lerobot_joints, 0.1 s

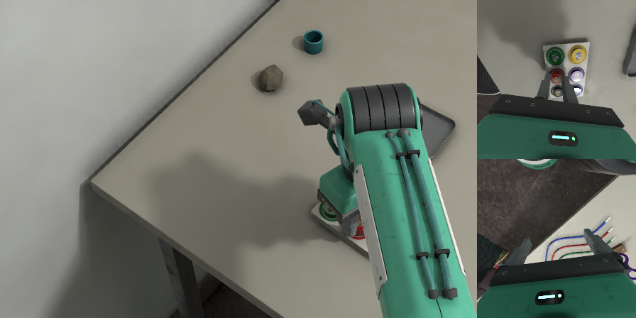R joints 94 7 -85 82 93 -97 75, 587 71 213, 0 0 -100, 0 100 0, 110. L joints 78 -19 90 95 -78 -87 -150, 561 488 34, 0 0 -100, 97 26 0, 24. Torso joints 538. Camera 303 95 821, 15 56 -82, 95 -32 -5
{"right_j1.pos": 94.4, "right_j2.pos": 7.1, "right_j3.pos": -84.5, "right_j4.pos": 81.8, "right_j5.pos": 93.4, "right_j6.pos": -96.5, "right_j7.pos": 75.1, "right_grip.pos": 100, "left_j1.pos": 77.9, "left_j2.pos": -19.5, "left_j3.pos": 89.7, "left_j4.pos": 94.8, "left_j5.pos": -77.9, "left_j6.pos": -87.3, "left_j7.pos": -150.5, "left_grip.pos": 22, "t1.pos": 537.6}

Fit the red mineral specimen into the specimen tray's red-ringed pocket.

{"right_j1.pos": 94.4, "right_j2.pos": 7.1, "right_j3.pos": -84.5, "right_j4.pos": 81.8, "right_j5.pos": 93.4, "right_j6.pos": -96.6, "right_j7.pos": 75.1, "right_grip.pos": 100, "left_j1.pos": 77.5, "left_j2.pos": -19.4, "left_j3.pos": 89.9, "left_j4.pos": 94.6, "left_j5.pos": -77.5, "left_j6.pos": -87.0, "left_j7.pos": -150.4, "left_grip.pos": 15, "t1.pos": 537.6}
